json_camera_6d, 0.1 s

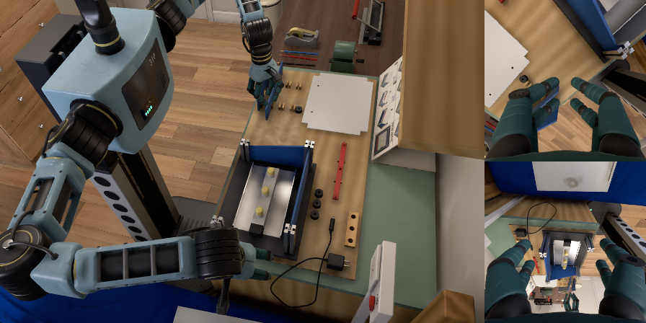R -5 205 760, 14 31 94, -98 -9 18, 100, tips 18 -58 131, 19 58 131, -19 58 131, -19 -58 131. L 76 -203 1175, 15 67 73, -87 44 -23, 16, tips 19 16 131, 19 -16 131, -19 -16 131, -19 16 131. Base. Camera 1793, -9 -60 -79
{"right": {"position": [-0.005, 0.205, 0.760], "rotation": [-0.144, 0.945, -0.295, -0.980, -0.094, 0.177], "gripper": 0.100, "thumb": [0.018, -0.058, 0.131], "index": [0.019, 0.058, 0.131], "middle": [-0.019, 0.058, 0.131], "ring": [-0.019, -0.058, 0.131]}, "left": {"position": [0.076, -0.203, 1.175], "rotation": [0.478, 0.595, -0.646, -0.866, 0.444, -0.232], "gripper": 0.016, "thumb": [0.019, 0.016, 0.131], "index": [0.019, -0.016, 0.131], "middle": [-0.019, -0.016, 0.131], "ring": [-0.019, 0.016, 0.131]}, "base": [0.000, 0.000, 0.000]}

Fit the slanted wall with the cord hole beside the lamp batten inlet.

{"right": {"position": [-0.005, 0.204, 0.760], "rotation": [-0.144, 0.944, -0.297, -0.980, -0.093, 0.178], "gripper": 0.099, "thumb": [0.019, -0.058, 0.131], "index": [0.019, 0.058, 0.131], "middle": [-0.019, 0.058, 0.131], "ring": [-0.019, -0.058, 0.131]}, "left": {"position": [0.068, -0.239, 1.210], "rotation": [0.168, 0.677, -0.716, -0.979, 0.202, -0.038], "gripper": 0.016, "thumb": [0.019, 0.016, 0.131], "index": [0.019, -0.016, 0.131], "middle": [-0.019, -0.017, 0.131], "ring": [-0.019, 0.017, 0.131]}, "base": [0.000, 0.000, 0.000]}
